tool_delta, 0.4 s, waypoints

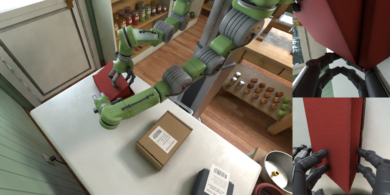R -101 611 534, -18 98 -12, 83 21 52, 58, tips 19 -35 146, 18 39 147, -18 39 147, -18 -35 146. L -213 673 462, -41 57 71, 29 82 -50, 0, tips 18 5 146, 18 -6 146, -18 -7 145, -18 4 145. Base. Camera 1623, 4 81 59, 100 -5 0

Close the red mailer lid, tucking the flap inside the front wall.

R501503514491500500480t500503500i500492499m500491499r500506500 L500500500500500500500t500491497i500513495m500511496r500489495 B500500500
